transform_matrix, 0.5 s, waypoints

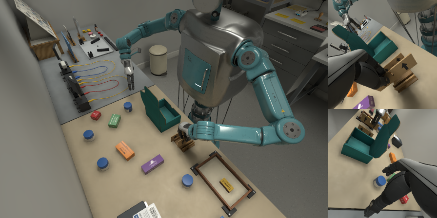R 400 -249 141, 0 0 -100, 42 91 0, 96, tips 15 -12 123, 21 106 124, 4 106 125. L 359 230 99, 0 0 -100, -2 100 0, 0, tips 15 -38 124, 19 -51 126, 4 -52 125. Base. Camera 710 560 835, -37 -55 -74, -83 56 0
right matrix: -0.905 0.424 -0.002 0.400 0.424 0.905 0.000 -0.249 0.002 -0.001 -1.000 0.141; gripper: 0.096; thumb: 0.015 -0.012 0.123; index: 0.021 0.106 0.124; middle: 0.004 0.106 0.125
left matrix: -1.000 -0.016 -0.001 0.359 -0.016 1.000 -0.001 0.230 0.001 -0.001 -1.000 0.099; gripper: 0.000; thumb: 0.015 -0.038 0.124; index: 0.019 -0.051 0.126; middle: 0.004 -0.052 0.125
base: 0.000 0.000 0.000

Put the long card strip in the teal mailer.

right matrix: -0.905 0.424 -0.002 0.400 0.424 0.905 0.000 -0.250 0.002 -0.001 -1.000 0.141
left matrix: -0.888 -0.461 -0.004 0.338 -0.461 0.888 0.001 0.137 0.003 0.003 -1.000 0.144; thumb: 0.017 -0.054 0.118; index: 0.019 -0.038 0.121; middle: 0.004 -0.047 0.123
